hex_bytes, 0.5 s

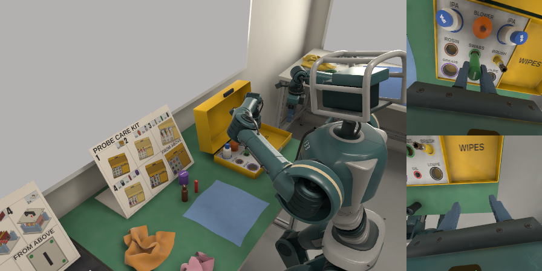R 409 769 1309, -1 100 2, 42 -1 91, 61. L 206 843 1213, 0 100 1, 59 -1 80, 22. Base. Camera 1753, 0 56 83, 100 0 0

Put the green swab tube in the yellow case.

800800800800800800731807806881800800800D1D800800800
